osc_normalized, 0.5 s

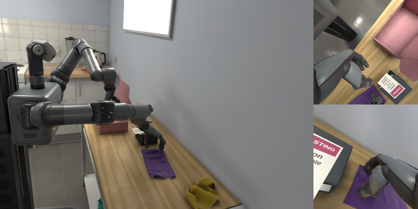R 648 -10 835, 4 -1 -100, 100 -7 4, 64, tips 16 7 123, 27 87 125, 6 87 124, -16 87 121. L 441 99 1010, 68 0 -73, 73 -1 68, 36, tips 17 -21 124, 26 -73 125, 6 -73 125, -15 -73 121. Base. Camera 395 -1136 1478, 20 93 -32, 98 -19 9

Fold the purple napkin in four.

[0.006, 0.013, -0.086, -0.005, -0.003, 0.105, -0.36, 0.000, 0.000, 0.000, 0.000, 0.000, 0.000, 0.000, 0.000, 0.000, 0.000, 0.000, 0.000, 0.000, 0.000, 0.000, 0.000, 0.000, 0.000, 0.26, 0.000, 0.000, 0.000, 0.000, 0.000, 0.000, 0.000, 0.000, 0.000, 0.000, 0.000, 0.000, 0.000, 0.000, 0.000]
